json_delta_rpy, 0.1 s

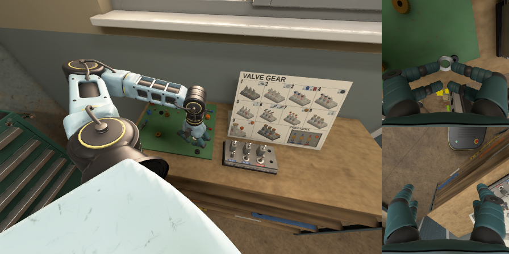R 376 -262 305, 0 0 -100, 0 100 0, 112, tips 19 -66 131, 19 66 131, -19 66 131, -19 -66 131. L 316 309 73, -1 1 -100, 31 -95 -1, 16, tips 19 16 109, 19 -16 109, -19 -11 107, -19 11 106. Base. Head 51 50. Camera 101 61 565, 40 50 -77, 78 -63 0

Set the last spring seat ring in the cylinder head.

{"left": {"position": {"x": 11.9, "y": -24.9, "z": 5.8}, "grip": 0.01}}
